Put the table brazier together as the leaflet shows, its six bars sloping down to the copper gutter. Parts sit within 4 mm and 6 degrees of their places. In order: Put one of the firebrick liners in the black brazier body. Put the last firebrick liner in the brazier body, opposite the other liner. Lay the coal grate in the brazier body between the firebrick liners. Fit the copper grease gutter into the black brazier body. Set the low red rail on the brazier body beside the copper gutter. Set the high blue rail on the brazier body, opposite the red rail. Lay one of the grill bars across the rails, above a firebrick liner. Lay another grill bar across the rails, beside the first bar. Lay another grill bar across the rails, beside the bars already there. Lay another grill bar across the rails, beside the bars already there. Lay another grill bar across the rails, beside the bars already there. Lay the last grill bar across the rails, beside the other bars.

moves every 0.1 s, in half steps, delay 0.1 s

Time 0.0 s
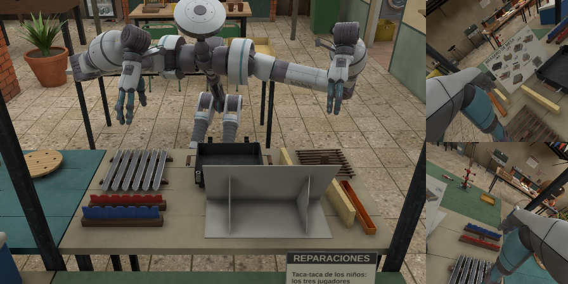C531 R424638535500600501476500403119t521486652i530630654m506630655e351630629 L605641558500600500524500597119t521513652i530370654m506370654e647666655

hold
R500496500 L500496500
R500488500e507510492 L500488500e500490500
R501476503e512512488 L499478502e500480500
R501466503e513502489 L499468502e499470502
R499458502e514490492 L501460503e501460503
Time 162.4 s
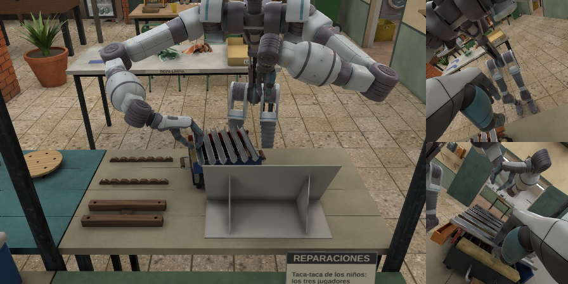C531 R472684551540592500591460514003t521550652i529573655m506574653e383625643 L547648591502600500515500401035t521470653i530414655m505414655e649628570

R494460499e493478503
R494458499m500499500
R496468500t500496501m500498500
R499486502t500494501
R500496500m500498500
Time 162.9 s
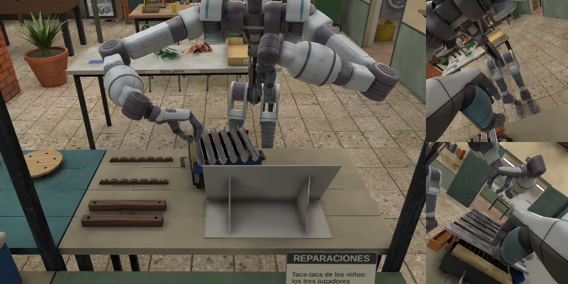C531 R471675551540592500591460514006t521548652i529573654m506575654e382621643 L547648591502600500515500401035t521470653i530414655m505414655e649628570

Rt500496501
hold
hold
R502464501t501497500i500502500m500502500
R502428501t501494500i500506501m500506501
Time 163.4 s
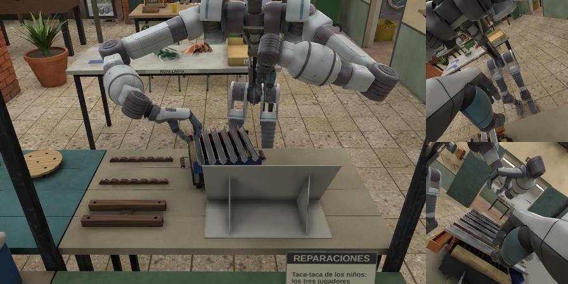C531 R471673551540592500591460514011t521542653i529573654m506574654e381621643 L547648591502600500515500401035t521470653i530414655m505414655e649628570

R503400499t500491500i500509501m500509501e490460501
R505398499t500490500i500510500m500510500e490458497
R505404499t500489500i500511500m500511500
R503424499500500500500t500489500i500511500m500511500
R500454500t500489500i500511500m500511500
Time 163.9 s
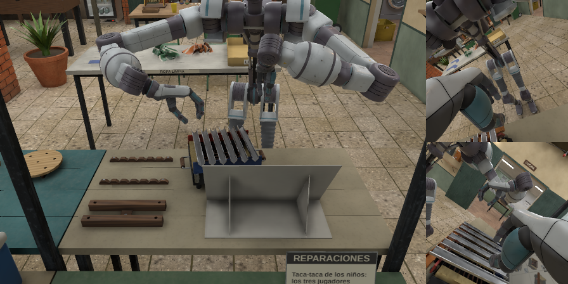C531 R472648551540592499591461514041t521528653i529589655m506589655e379612643 L548648591502600500515500401035t521470653i530414655m505414655e649628569

R502480501t500489500i500511500m500511500
Rt500488500i500511500m500511500
Rt500488500i500511500m500511500
Rt500491500i500508500m500508500
hold
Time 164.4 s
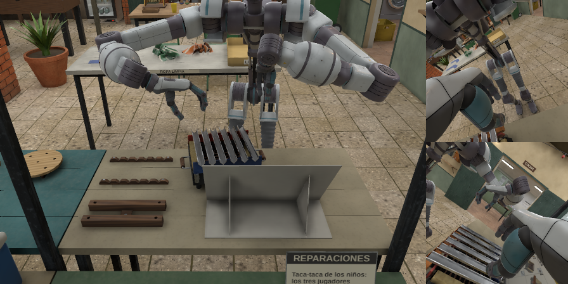C531 R472646551540592499591461514076t521510653i529606655m506606655e379611643 L547648591502600500515500401035t521470653i530414655m505414655e649628569

hold
hold
hold
hold
hold
